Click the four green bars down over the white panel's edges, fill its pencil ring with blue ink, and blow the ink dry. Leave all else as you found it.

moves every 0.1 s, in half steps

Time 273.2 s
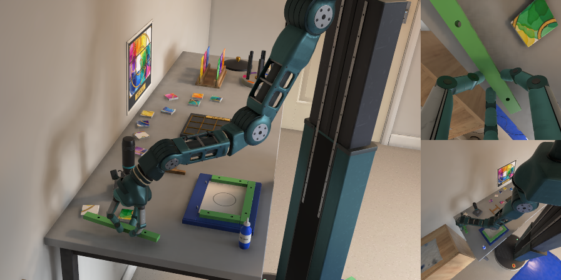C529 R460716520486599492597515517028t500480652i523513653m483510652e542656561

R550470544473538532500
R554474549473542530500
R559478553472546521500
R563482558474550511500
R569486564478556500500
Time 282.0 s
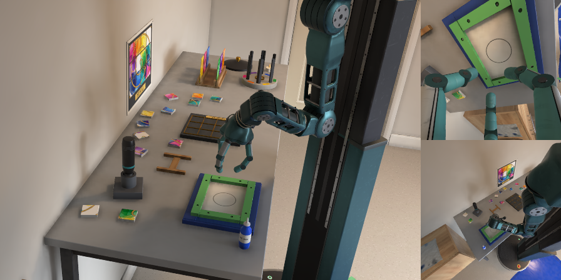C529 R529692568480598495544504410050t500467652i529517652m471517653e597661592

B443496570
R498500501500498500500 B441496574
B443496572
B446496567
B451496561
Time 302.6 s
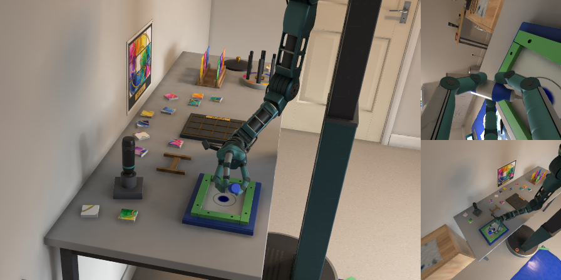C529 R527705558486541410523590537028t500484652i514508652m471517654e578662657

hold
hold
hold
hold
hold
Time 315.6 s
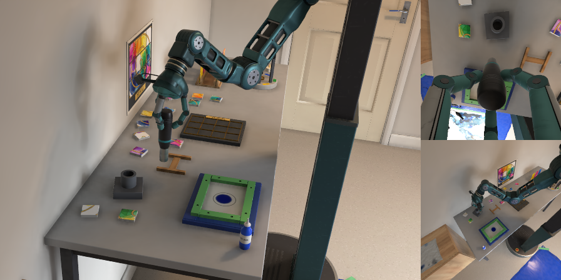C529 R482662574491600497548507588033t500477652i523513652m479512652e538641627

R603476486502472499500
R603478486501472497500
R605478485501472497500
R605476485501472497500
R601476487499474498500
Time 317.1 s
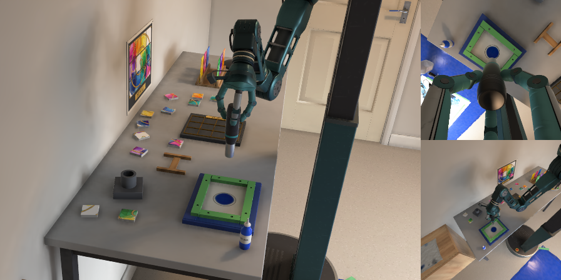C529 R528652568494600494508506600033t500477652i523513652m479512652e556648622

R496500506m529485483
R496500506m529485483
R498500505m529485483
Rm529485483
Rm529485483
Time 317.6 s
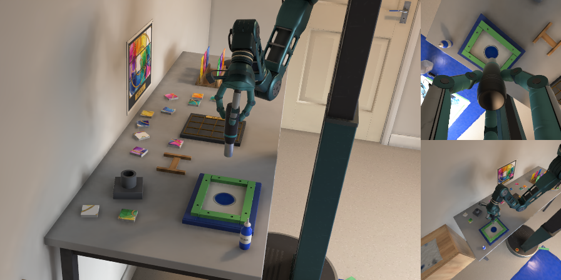C529 R527653569494600494508506600033t500477652i523513652m479512652e556648623

R500498500i470484482m530485483
Ri470484482m530485483
Ri470484482m530485483
Ri470484482m530485483
Rm530486482
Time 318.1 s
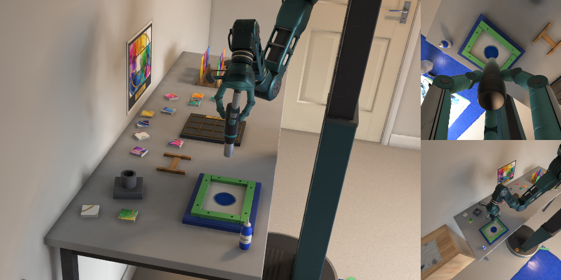C529 R527653569494600494508506600033t500477652i523513652m479512652e555648623

Ri470484481m530486482
R503498501502498499500i470484481m530486482
R508498503i470484482m530486483
R508498503i470484482m530486482
Ri470484482m530486482
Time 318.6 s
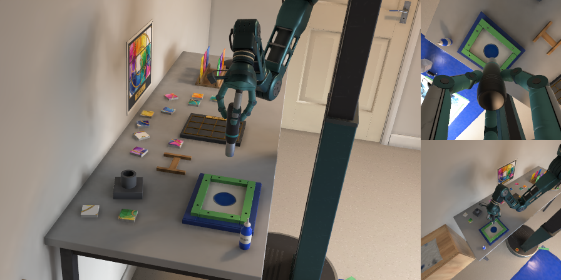C529 R528653569494600495507505600033t500477652i522513652m479512652e556648623

R504498503i470484482m530486482
Ri470484482m530486483
Ri470484482m530486483
Ri470484482m530486483
Ri470484482m530486482
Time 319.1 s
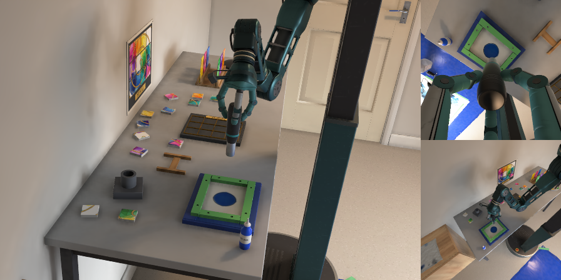C529 R528653570494600495507505600033t500477652i522513652m479512652e556648623

Ri470484482m530486482
Ri470484482m530486483
R499498498i470484482m530486483
R498498496i470484482m530486483
R498500496i470484482m530486483
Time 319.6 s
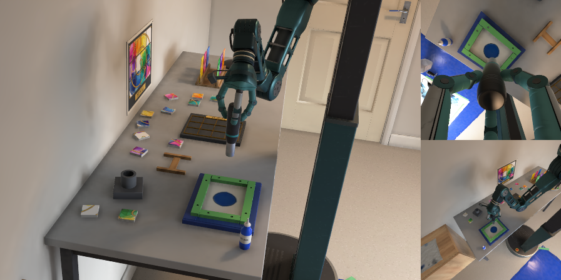C529 R528653569494600495507505600033t500477652i522513652m479512652e556648623

Ri470484482m530486483
R500498500i470484482m530486483
Ri470484482m530486483
Ri470484482m530486483
Ri470484482m530486483
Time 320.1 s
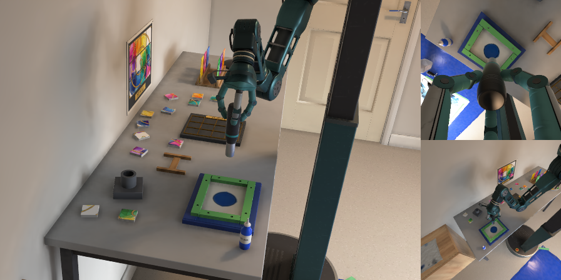C529 R528653569494600495507505600033t500477652i522513652m479512652e556648623

Ri470484482m530486483
Ri470484482m530486483
Ri470484482m530487483
Ri470484482m530487483
Ri470484482m530487483
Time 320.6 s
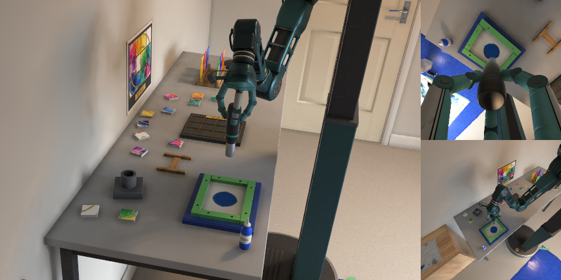C529 R528653569494600495507505600033t500477652i522513652m479512652e556648623

Ri470484482m530487483
Ri470484482m530487483
Ri470484482m530487483
Ri470484482m530487483
Ri470484482m530487483
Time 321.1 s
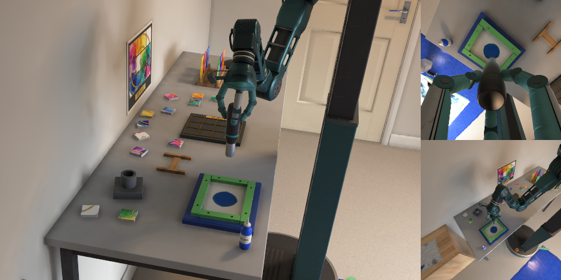C529 R528653569494600495507505600033t500477652i522513652m479512652e556648623

Ri470484482m530487483
Ri470484482m530487483
Ri470484482m530487483
Ri470484482m530487483
Ri470484481m530487482
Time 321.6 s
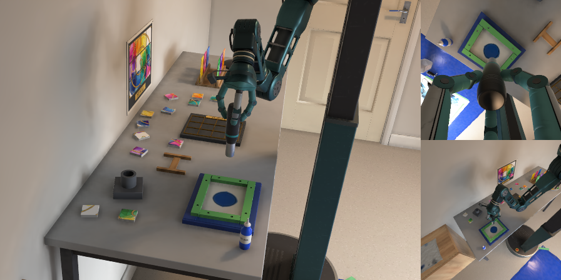C529 R528653569494600495507505600033t500477652i522513652m479512652e556648623

Ri470484481m530487482
Ri470484482m531487483
Ri470485482m531487483
Ri470485482m531487483
Ri470485482m531487483
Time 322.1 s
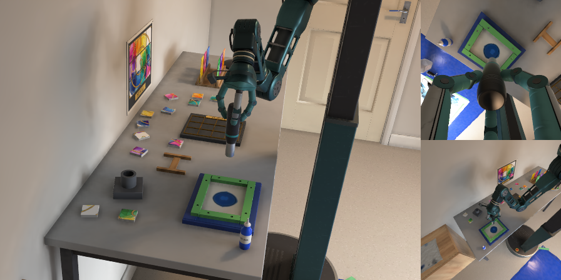C529 R528653569494600495507505600033t500477652i522513652m479512652e556648623

Ri470485481m531487482
Ri470485481m531487482
Ri470485482m531487483
Ri470485482m531487483
Ri470485482m531487483
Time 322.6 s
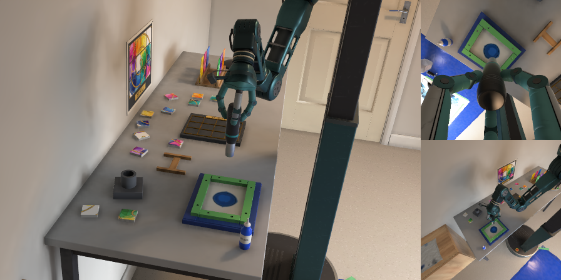C529 R528653569494600495507505600033t500477652i522513652m479512652e556648623

Ri470485482m531487483
Ri470485482m531487483
Ri470485482m531488483
Ri470485482m531488483
Ri470485482m531488483
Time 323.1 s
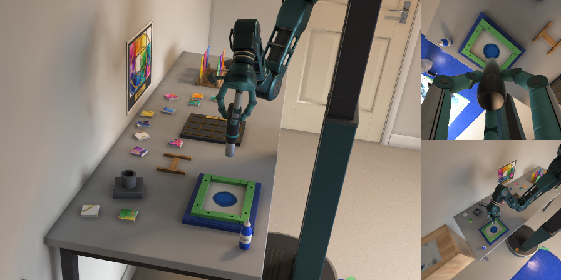C529 R528653569494600495507505600033t500477652i522513652m479512652e556648623

Ri470485481m531488482
Ri470485481m531488482
Ri470485482m531488483
Ri470485482m531488482
Ri470485482m531488482
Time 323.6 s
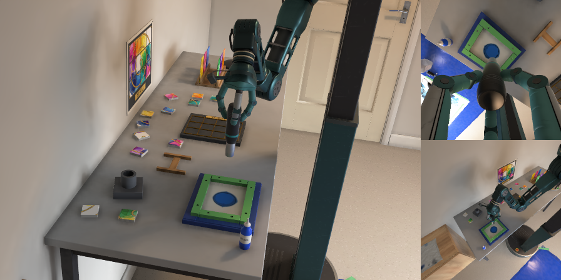C529 R528653569494600495507505600033t500477652i522513652m479512652e556648623

Ri470485482m531488482
Ri470485482m531488483
Ri470485482m531488483
Ri470485482m531488482
Ri470485482m531488482
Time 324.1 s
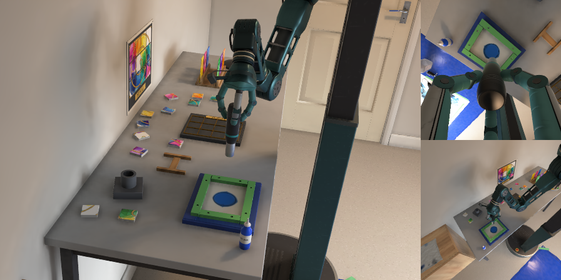C529 R528653569494600495507505600033t500477652i522513652m479512652e556648623

Ri470485482m531488482
Ri470485482m531488482
Ri470485481m531488482
Ri470485481m531488482
Ri470485482m531488482
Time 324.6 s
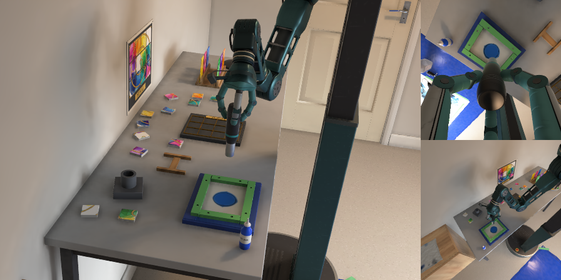C529 R528653569494600495507505600033t500477652i522513652m479512652e556648623

Ri470485482m531488482
Ri470485482m531488482
Ri470485482m531488482
Ri470485481m531488482
Ri470485481m531488482
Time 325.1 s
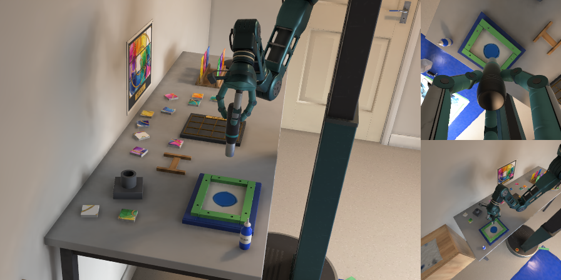C529 R528653569494600495507505600033t500477652i522513652m479512652e556648623

Ri470485482m531488482
Ri470485482m531488482
Ri470485482m531488482
Ri470485481m531488482
Ri470485481m531488482
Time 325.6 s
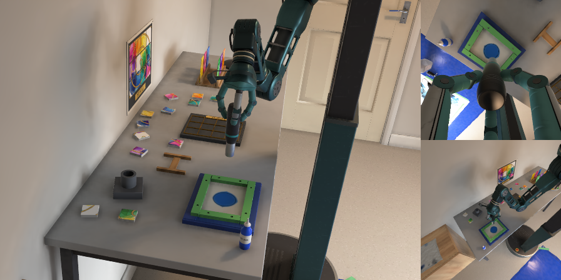C529 R528653569494600495507505600033t500477652i522513652m479512652e556648623

Ri470485482m531488482
Ri470485482m531488482
Ri470485482m531488482
Ri470485481m531488482
Ri470485481m531488482
Ri470485482m531488482
Ri470485482m531488482
Rt500521489i470485481m531488482
Ri470485481m531488482
Ri470485481m531488482
Ri470485481m531488482
Ri470485482m531488483
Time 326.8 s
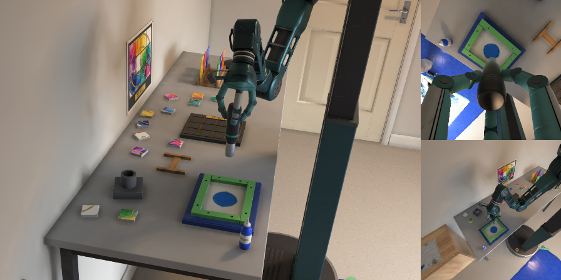C529 R528653569494600495507505600033t500477652i522513652m479512652e556648623

Ri470485482m531488483
R501498502500502500500i470485482m531488483
Ri470485481m531488482
Ri470485481m531488482
R500500500i470485482m531488483
Ri470485482m531488483
Ri470485482m531488483
Ri470485481m531488482
R496500502i470485481m531488482
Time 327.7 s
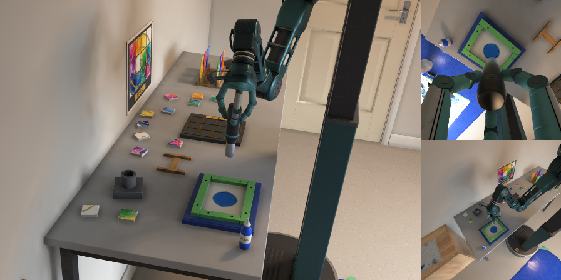C529 R528653569494600495508505600033t500477652i522513652m479512652e556648623

R488500504500504500500i470485482m531488483
R471506506500508500500i470485482m531488483
R449512506498514501500i470485482m531488483
R426516509498520501500i470485482m531488483
R405520513500524500500i470485482m531489483
